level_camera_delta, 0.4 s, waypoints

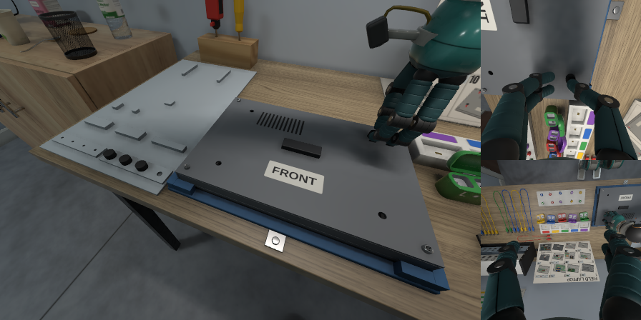R 468 -249 49, 0 100 0, -93 0 37, 126, tips 0 -75 146, 12 74 147, -12 74 147. L 221 171 215, -1 100 -4, 38 4 93, 18, tips 0 18 145, 12 -17 146, -12 -18 146. Base. Head 22 49. Camera 235, 0 75 66, 100 0 0

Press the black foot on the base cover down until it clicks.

R500500500500500500500 L499504496500499500501t500499500i500500500m500500500 B499500500
